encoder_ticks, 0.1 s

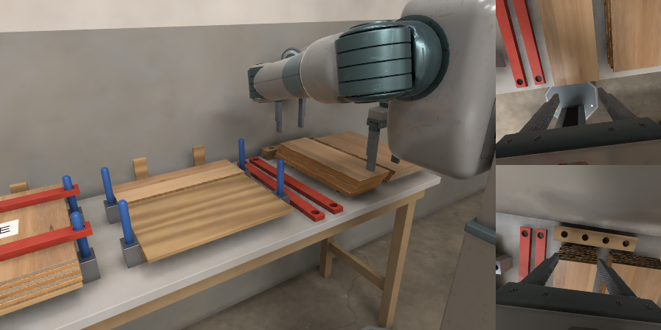R joints 85 18 -90 68 -94 87 -131, 732 -107 134, 0 0 -100, 1 -100 0, 95. L joints 78 -6 -93 126 -101 96 132, 290 -111 133, 0 0 -100, 1 -100 0, 96. Torso joints 682. Base. Camera -303 685 524, 80 -46 -39, -51 -86 -2
3010,2253,1026,2818,973,3035,563,95,2934,1981,990,3478,900,3139,3547,96,682,0,0,2048

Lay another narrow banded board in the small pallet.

2988,2249,1018,2808,959,3013,559,95,2909,1988,956,3469,860,3125,3537,96,682,0,0,2048
